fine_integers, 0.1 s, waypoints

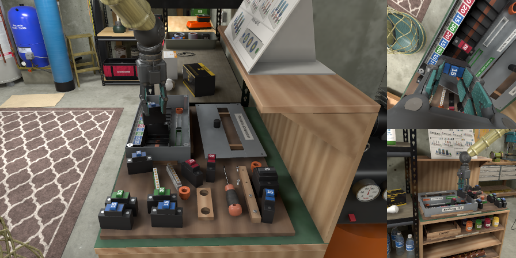R 715 -68 169, -1 -1 -100, 99 -13 -1, 41. Camera 470 -846 558, 38 77 -50, 90 -44 1
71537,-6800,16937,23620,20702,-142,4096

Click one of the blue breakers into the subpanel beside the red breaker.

72800,-4956,16298,26208,17366,-102,3043
